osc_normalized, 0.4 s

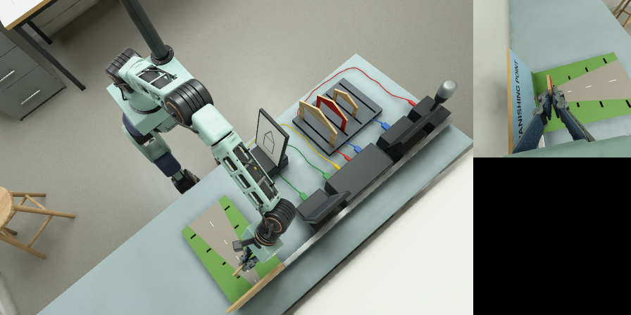R 679 -95 140, 0 -55 -83, -100 -1 0, 5. Base. Camera 830 -12 1185, -39 10 -92, 61 77 -18

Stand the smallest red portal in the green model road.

[0.005, -0.041, -0.099, -0.002, -0.002, -0.005, 1.00, 0.000, 0.000, 0.000]
